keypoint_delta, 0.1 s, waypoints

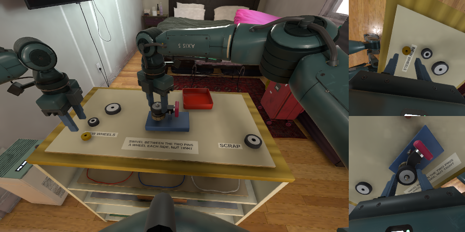R -59 319 407, 0 100 0, 80 0 -59, 51. L -306 323 330, -1 100 0, -2 0 100, 44. Base. Head -4 42. Camera 412, 0 67 74, 100 0 0

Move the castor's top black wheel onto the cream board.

R500491500504499497496499503 L500500501499500498500500498 B500500500 E502495
